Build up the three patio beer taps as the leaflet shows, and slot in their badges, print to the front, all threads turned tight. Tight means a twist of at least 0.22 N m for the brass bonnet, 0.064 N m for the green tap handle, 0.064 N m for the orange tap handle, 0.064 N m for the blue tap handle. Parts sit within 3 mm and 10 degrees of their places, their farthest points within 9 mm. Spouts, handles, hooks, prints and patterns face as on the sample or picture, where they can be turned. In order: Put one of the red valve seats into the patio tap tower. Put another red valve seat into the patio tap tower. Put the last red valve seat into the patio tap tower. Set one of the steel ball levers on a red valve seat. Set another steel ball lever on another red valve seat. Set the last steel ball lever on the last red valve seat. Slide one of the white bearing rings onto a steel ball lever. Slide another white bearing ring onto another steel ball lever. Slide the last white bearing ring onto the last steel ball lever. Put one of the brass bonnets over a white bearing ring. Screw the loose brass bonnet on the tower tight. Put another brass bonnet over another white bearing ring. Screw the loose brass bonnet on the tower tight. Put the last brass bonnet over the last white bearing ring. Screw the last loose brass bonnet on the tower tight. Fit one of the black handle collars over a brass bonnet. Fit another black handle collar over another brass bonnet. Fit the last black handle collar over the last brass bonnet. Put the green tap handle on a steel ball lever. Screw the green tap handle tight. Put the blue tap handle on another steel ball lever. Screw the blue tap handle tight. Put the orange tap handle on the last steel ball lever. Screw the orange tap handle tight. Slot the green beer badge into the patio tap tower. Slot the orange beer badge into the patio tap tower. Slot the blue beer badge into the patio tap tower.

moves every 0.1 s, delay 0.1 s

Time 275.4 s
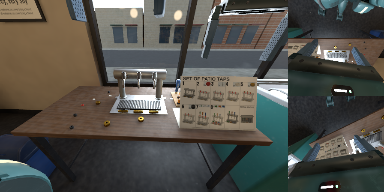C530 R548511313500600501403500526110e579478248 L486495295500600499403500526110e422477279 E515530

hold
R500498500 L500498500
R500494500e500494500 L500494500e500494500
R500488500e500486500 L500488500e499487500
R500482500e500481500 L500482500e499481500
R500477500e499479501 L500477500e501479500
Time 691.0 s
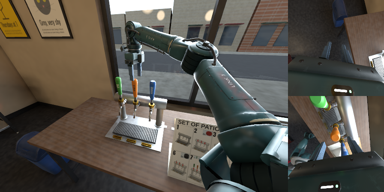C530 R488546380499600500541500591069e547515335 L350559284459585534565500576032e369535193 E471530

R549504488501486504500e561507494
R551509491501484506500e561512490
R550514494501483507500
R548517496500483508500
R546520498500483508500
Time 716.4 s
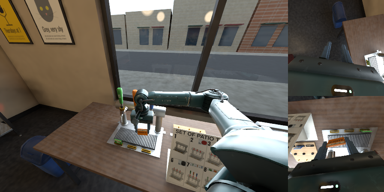C530 R489617345500600493401501514055e564559337 L350559284459585534565500576032e368535193 E471530

R469541511499507501500
R472543513500507501500
R476545516500506501500
R482546517500505501500
R490545515500503501500
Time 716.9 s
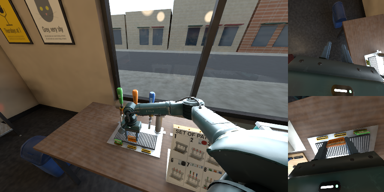C530 R475641351498600491403501526055e547570337 L350559284459585534565500576032e368535193 E471530

R497541512500502500500
R500531508
R501519503
R501509500
hold
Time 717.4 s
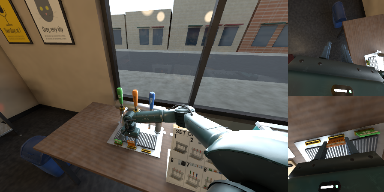C530 R474655354498600491404501527055e542576335 L350559284459585534565500576032e368535193 E471530

hold
R500499501
hold
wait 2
R500501500
R499502501
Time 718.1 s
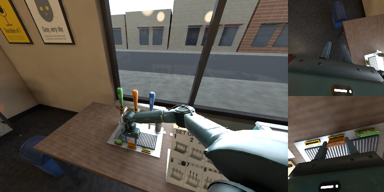C530 R474655355498600491404501527055e542576335 L350559284459585534565500576032e368535193 E471530

R499504500
R500506500
R500508500
R500508500
R500509499
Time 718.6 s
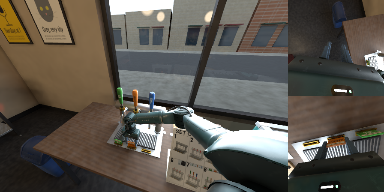C530 R474659355498600491404501527055e541578334 L350559284459585534565500576032e368535193 E471530

R500509499
R500507500
R500505500
R500503500
hold
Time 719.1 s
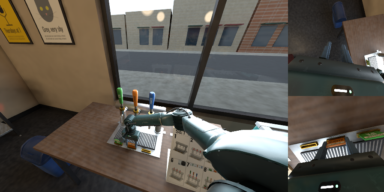C530 R474662355498600491404500527055e540579334 L350559284459584534565500576032e368535193 E471530

hold
R500501500500501500500
hold
R500500500500500500500
R501500500500500500514
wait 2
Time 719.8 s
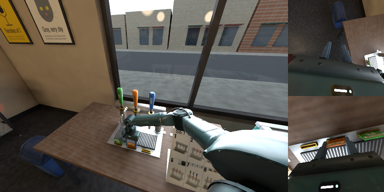C530 R474662355497600491404500528062e540579334 L350559284459585534565500576032e368535193 E471530

hold
hold
hold
R500494500
R500486500
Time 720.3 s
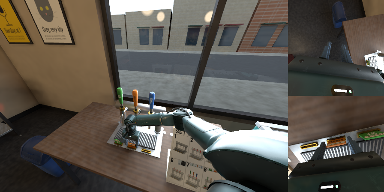C530 R474662355498600491404500528069e541579334 L350559284459585534565500576032e368535193 E471530

R499476499501499500500
R499467496501497500500
R501458491501494499500
R503453485502491499500
R507451483503489499500
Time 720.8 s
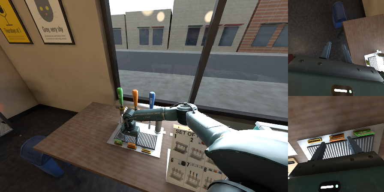C530 R474644352499600493402500522069e546570337 L350559284459585534565500576032e368535193 E471530

R512451484503489499500
R518452487503490499500
R524454489502490500500
R529456491501493500500
R533459492501496500500
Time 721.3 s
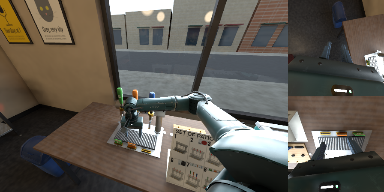C530 R483618345500600500400500503069e560558338 L350559284459585534565500576032e368535193 E471530

R536461493
R538463492499500499500
R536466491
R531471490
R522479492
